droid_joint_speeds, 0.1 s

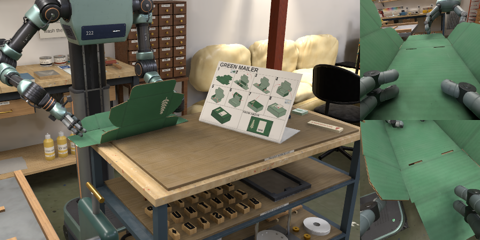R joints -24 41 109 82 -60 15, 356 -243 45, 24 68 -69, 94 -33 1, 96, tips 0 -57 145, 12 56 147, -12 56 147. L joints 2 -1 72 76 -81 -23, 426 1 27, 9 -97 -25, -99 -5 -15, 54, tips 0 36 134, 12 -35 135, -12 -35 135. Torso joints 848. Base. Camera 1881 -805 636, -77 55 -33, 58 82 0

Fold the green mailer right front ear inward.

[0.65, -0.49, -0.37, -0.29, -0.70, -0.17, 0.24, 0.000, 0.000, 0.000, 0.000, 0.000, 0.000, 0.000, 0.000, 0.000, 0.02, 0.00, -0.03, 0.00, 0.00, 0.00, 0.55, 0.000, 0.000, 0.000, 0.000, 0.000, 0.000, 0.000, 0.000, 0.000, 0.000, 0.000, 0.000, 0.00]
